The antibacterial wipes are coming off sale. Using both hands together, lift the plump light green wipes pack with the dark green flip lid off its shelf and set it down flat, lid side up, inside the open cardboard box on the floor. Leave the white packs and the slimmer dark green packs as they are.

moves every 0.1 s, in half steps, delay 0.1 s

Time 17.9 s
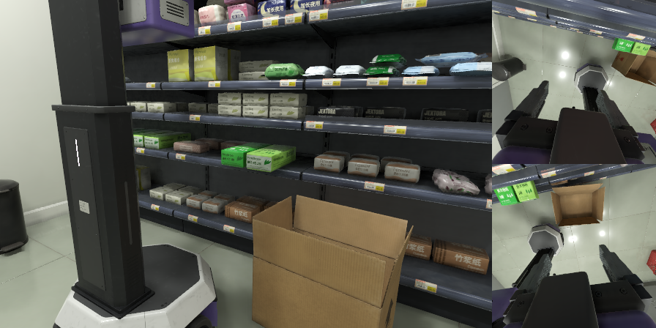C513 R554425486500600500585500447094e472352492 L392419613500600500585500447094e321393579

hold
R500502500 L500502500
R500512500e500512500 L500510500e500512500
R500524500e500524500 L500524500e500524500
R500538500e500540500 L500538500e500538500
R500550500e500548500 L500550500e500550500
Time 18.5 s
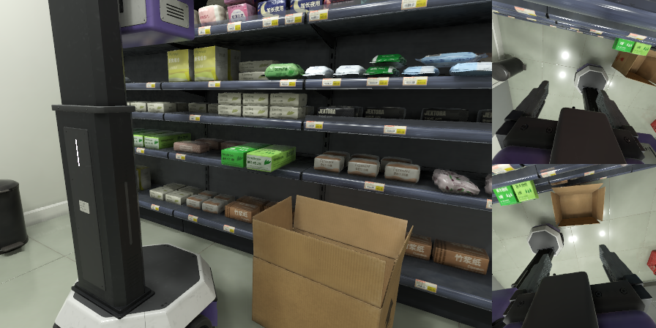C513 R554428486500600500585500447094e472355492 L392422613500600500585500447094e321396579

R500562500e502554501 L500562500e498558499
R500566500e502556501 L500568500e497562501
R500564500e502556501 L500564500e498560499
R500558500e500556500 L500558500e500558500
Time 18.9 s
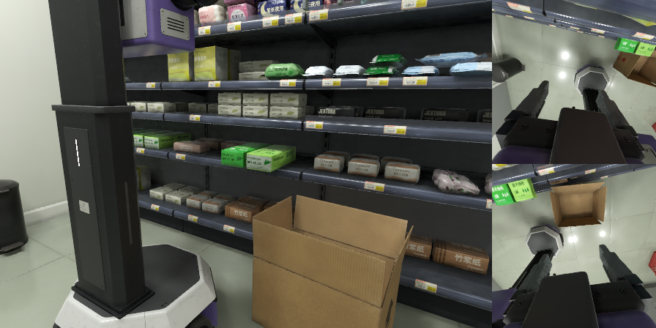C513 R554438486500600500585500447094e473364492 L392433613500600500585500447094e321405579

R501556498e500556500 L500556500e500556500
R501556498e500556500 L501556498e500556500
R501554498e500556500 L501554498e500554500
R500554500e500556500 L500554500e500554500
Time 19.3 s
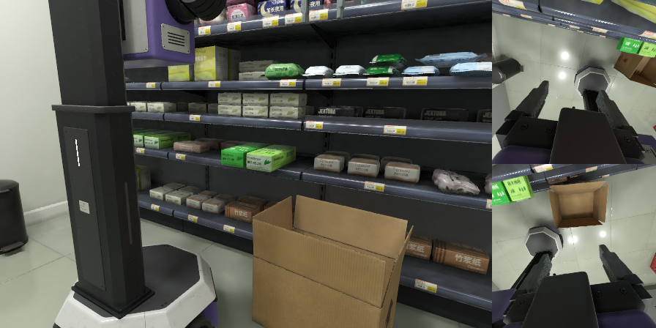C513 R554448486500600500585500447094e473373492 L392442613500600500585500447094e321415579

R500556500e500556500 L500554500e500556500
R500556500e500556500 L500556500e500556500
R500556500e500556500 L500556500e500556500
R500554500e500556500 L500556500e500556500
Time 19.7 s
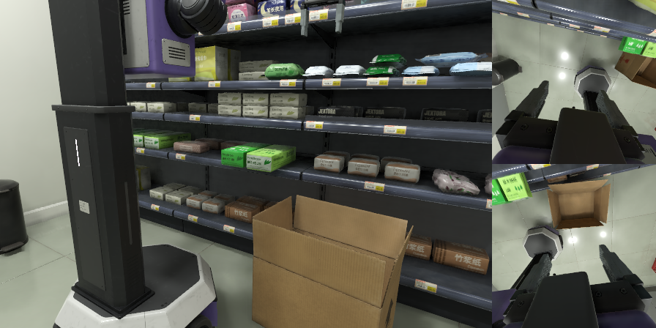C513 R554457486500600500585500447094e473382492 L392451613500600500585500447094e321424579

R500556500e500556500 L500556500e500556500
R500556500e500556500 L500554500e500556500
R500556500e500556500 L500554500e500556500
R500554500e500556500 L500554500e500556500
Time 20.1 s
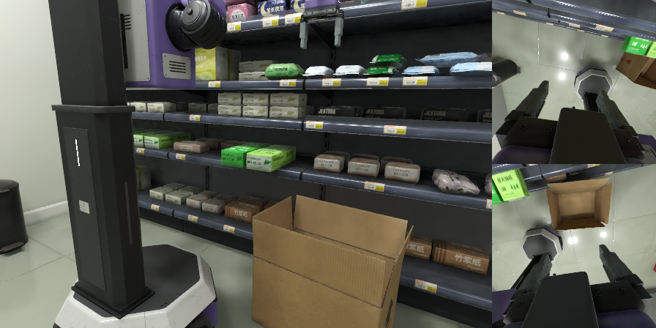C513 R554466486500600500585500447094e473391492 L392460613500600500585500447094e321433579

R500552500e498556499 L500552500e500554500
R500544500e496556499 L500546500e503550499
R500534500e496546499 L500534500e503540499
Re496530499 L500520500
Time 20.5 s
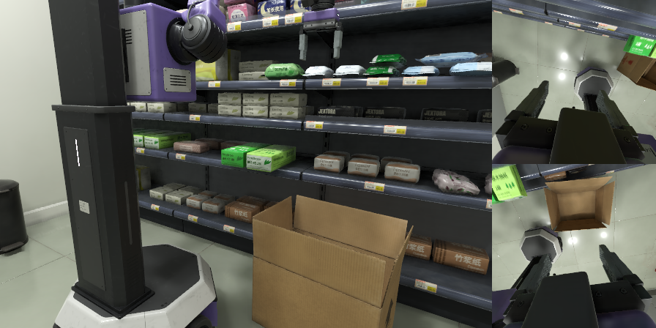C513 R554473486500600500585500447094e472400492 L392468613500600500585500447094e321441579

hold
hold
hold
R500544487500486500486
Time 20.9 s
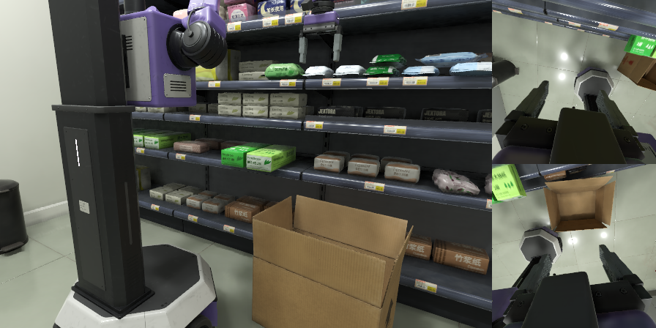C513 R554474486500600500585500447094e472402492 L392469613500600500585500447094e321442579

R501586477500472500500
R499618468500462500500
R502628465500460500500e554504496
R500630465500458500500e562506494 L501500498
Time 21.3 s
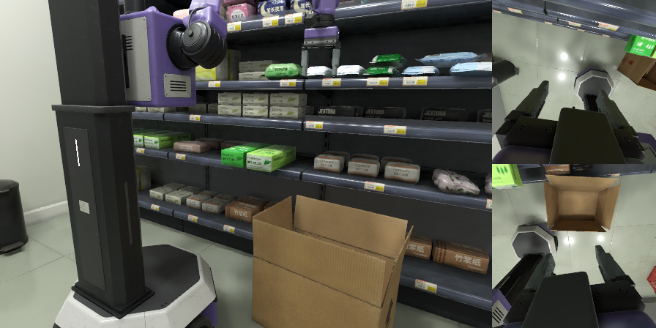C513 R555490482500600500593500463080e478402491 L392469613500600500585500447094e321442579

R499632464500458500500e572510491
R499632464500456500500e581514483
R500626465500458500500e582516479
R501590475501470498500
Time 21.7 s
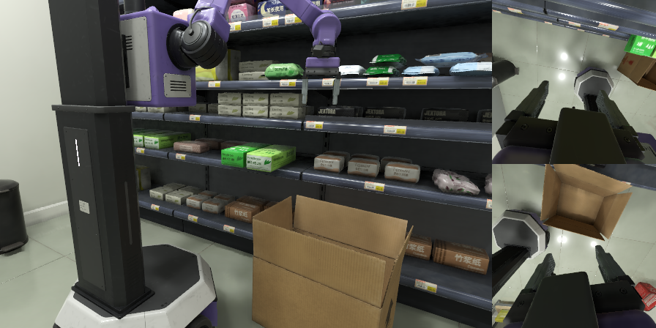C513 R555511476499600500599501486080e491404488 L392469613500600500585500447094e321442579

R500550485
hold
hold
hold
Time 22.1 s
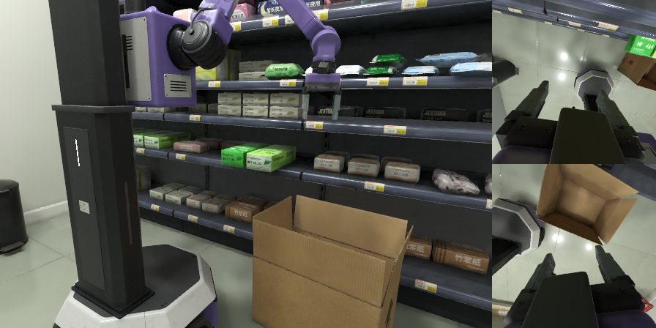C513 R555517474500600500600500493080e495405487 L392469613500600500585500447094e321442579

hold
R501502498498500499500
R499504496497498501500
R499512491493496502500e512504502
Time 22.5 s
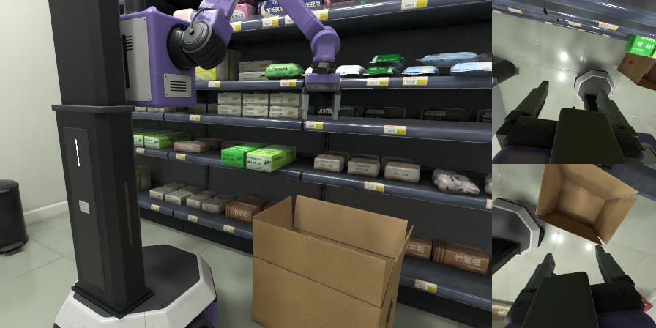C513 R555518474500600500600500493080e495405487 L392469613500600500585500447094e321442579

R499524483490492505500e523508499
R499536475483490507500e535514496
R502546467481486509500e544520495
R504554461476480509500e552526493
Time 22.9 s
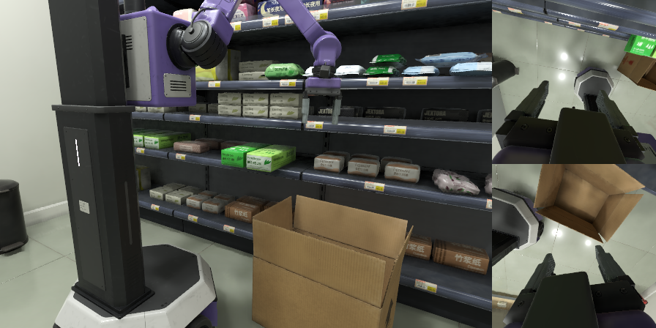C513 R555523471497600492600503499080e500407487 L392469613500600500585500447094e321442579

R505564456474476509500e561534494
R510574453474472509500e568540490
R514582454474468509500e573548487
R520590456477464507500e579556482
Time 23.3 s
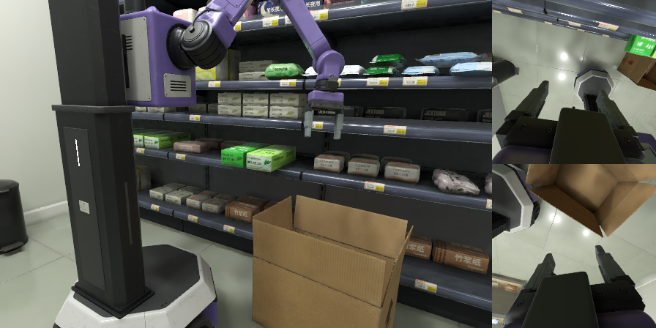C513 R556534463493597477599510512080e511413485 L392469613500600500585500447094e321442579

R523596459480462504500e580562479
R526604464485458502500e580570472
R526612470491456501500e577576467
R524618478498456499500e573582460
